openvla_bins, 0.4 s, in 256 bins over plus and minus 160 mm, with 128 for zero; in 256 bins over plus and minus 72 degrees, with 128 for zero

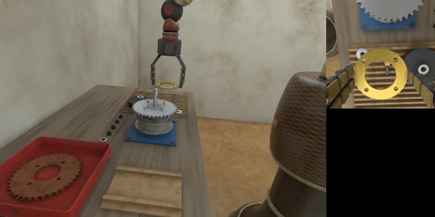R 18 -110 799, -5 91 40, -99 -9 7, 105. Camera 356, 6 -91 -40

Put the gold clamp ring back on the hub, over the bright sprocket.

113 126 54 128 128 128 188
